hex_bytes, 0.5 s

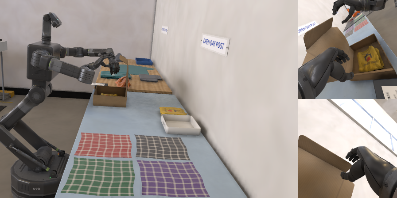R -245 334 2092, 97 14 18, 14 -99 3, 50, tips 15 14 124, 21 79 125, 4 80 126, -12 80 122, -28 82 109. L -272 472 2341, 12 95 -29, -38 31 87, 45, tips 15 -16 124, 21 -77 126, 4 -77 125, -13 -77 121, -28 -79 110. Base. Camera 674, 3 28 96, 100 -10 0

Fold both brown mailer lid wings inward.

78F8108858008008007A580080080080080080080080080080080080080080080079976C83180080080087980080080080080080080080080080080080080080080078486A800
